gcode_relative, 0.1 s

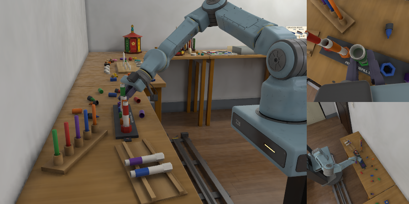R 545 -206 85, 67 41 -62, 51 -86 -1, 17. Base. Camera 589 703 361, -15 -94 -30, -99 16 0

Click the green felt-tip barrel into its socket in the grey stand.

G91 G1 X-0.1 Y0.6 Z-2.2 A0.0 B0.0 C0.0 S0.0
